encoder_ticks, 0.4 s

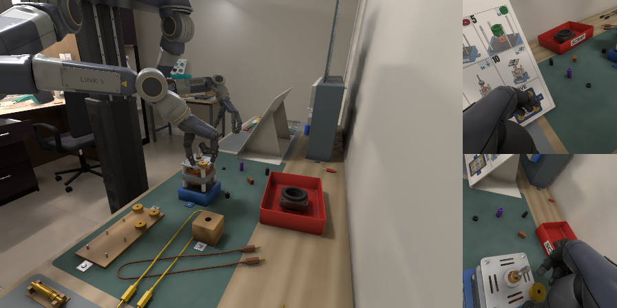R joints 49 63 -103 99 64 -46 -5, 450 -69 937, 0 0 -100, 53 85 0, 25, tips 16 19 125, 15 75 125, 6 43 74, -10 40 66, -21 39 60. L joints 10 -26 48 113 63 -87 -43, 241 305 904, 1 -42 -91, -100 -2 -1, 95, tips 15 8 124, 21 -101 126, 4 -102 125, -13 -102 121, -28 -100 105. Torso joints 685. Base. Camera 855 -502 1202, -53 75 -39, 81 59 2
2605,2765,877,3169,2776,1530,1995,25,16,19,125,15,75,125,6,43,74,-10,40,66,-21,39,60,2159,1750,2594,3331,2761,1058,1559,95,15,8,124,21,-101,126,4,-102,125,-13,-102,121,-28,-100,105,685,0,0,2048

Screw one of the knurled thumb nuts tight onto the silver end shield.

2614,2771,880,3161,2799,1531,1970,25,15,19,125,15,75,125,6,43,74,-10,40,65,-21,39,59,2159,1750,2594,3332,2761,1058,1559,95,15,8,124,21,-101,126,4,-102,125,-13,-102,121,-28,-101,104,685,0,0,2048
